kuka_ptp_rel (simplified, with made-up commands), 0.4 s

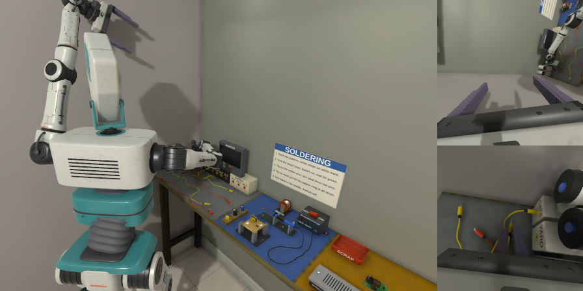R joints 67 28 -67 47 -92 53 -36, 710 -198 819, 42 41 -81, 71 -71 0, 10. L joints 157 -7 100 7 121 99 -90, 452 41 1617, 62 -64 -45, -51 10 -85, 128. Torso joints 348. Base. Camera -722 -426 1516, 94 2 -34, 4 -100 4

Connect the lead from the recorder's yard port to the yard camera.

R: PTP_REL {A1 1.15, A2 3.77, A3 -2.58, A4 9.59, A5 -6.43, A6 -1.67, A7 21.74}
R: GRIP(0.0)
L: PTP_REL {A1 0.04, A2 0.05, A3 0.00, A4 -0.05, A5 0.00, A6 0.04, A7 0.03}
